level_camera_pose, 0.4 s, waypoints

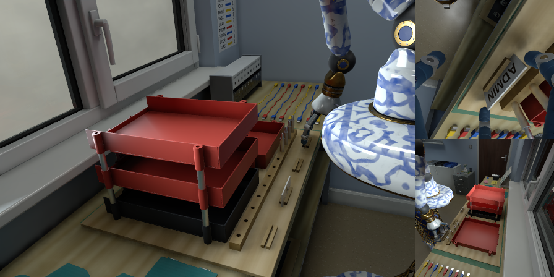R 322 481 981, -19 98 9, -89 -21 41, 113, tips 0 -64 147, 56 32 147, -56 32 147. Base. Camera 519, -4 42 90, 100 8 0
R580620495481598509411479541113t500500500i500500500m500500500 B500500500

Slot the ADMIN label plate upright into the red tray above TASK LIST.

R580620495481598509411479541104t500506499i494497500m506496500
